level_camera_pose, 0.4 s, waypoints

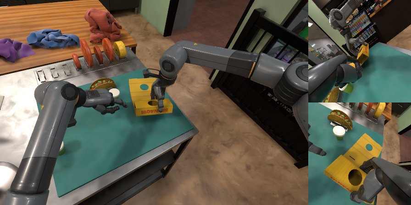R 90 546 424, 10 85 -52, -17 53 83, 58, tips 17 10 124, 27 84 125, 6 84 124, -16 84 121. L -99 550 376, 22 97 13, -81 26 -52, 0, tips 36 -78 94, 29 -109 121, 6 -40 65, -13 -37 60. Base. Camera 636, 11 78 62, 99 -13 0
R523636356510585448483553583058t500500500i500500500m500500500r500500500 L475637344522597513419526448000t500500500i500500500m500500500r500500500 B500500500

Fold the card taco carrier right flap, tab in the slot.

R523639348505589454490546588043t501516499i500494500m500495500r500498500 L475638344522597513419526448000m500500501
